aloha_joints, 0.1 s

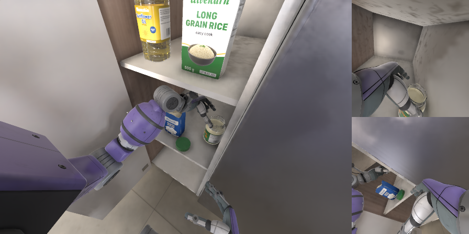R joints 16 34 -36 129 4 -13 99, 350 30 63, 11 98 -16, 96 -14 -24, 96, tips 15 -12 123, 21 106 124, 4 106 125, -13 107 122. L joints 61 25 -9 113 40 -68 53, 622 121 147, 17 -70 -69, -97 -25 1, 60, tips 15 4 125, 15 -97 126, 6 -44 74, -10 -40 66. Torso joints 137. Camera 238 45 508, 59 39 -71, 55 -83 0
[1.062, 0.431, -0.163, 1.973, 0.696, -1.185, 0.918, 0.62, 0.015, 0.004, 0.125, 0.015, -0.097, 0.126, 0.006, -0.044, 0.074, -0.010, -0.040, 0.066, 0.281, 0.602, -0.629, 2.258, 0.077, -0.228, 1.731, 1.00, 0.015, -0.012, 0.123, 0.021, 0.106, 0.124, 0.004, 0.106, 0.125, -0.013, 0.107, 0.122, 0.137]

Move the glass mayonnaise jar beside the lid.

[1.101, 0.430, -0.164, 1.889, 0.830, -1.128, 0.821, 0.62, 0.015, 0.004, 0.125, 0.015, -0.097, 0.126, 0.006, -0.044, 0.074, -0.010, -0.040, 0.066, 0.282, 0.602, -0.629, 2.258, 0.077, -0.228, 1.731, 1.00, 0.015, -0.012, 0.123, 0.021, 0.106, 0.124, 0.004, 0.106, 0.125, -0.013, 0.107, 0.122, 0.137]
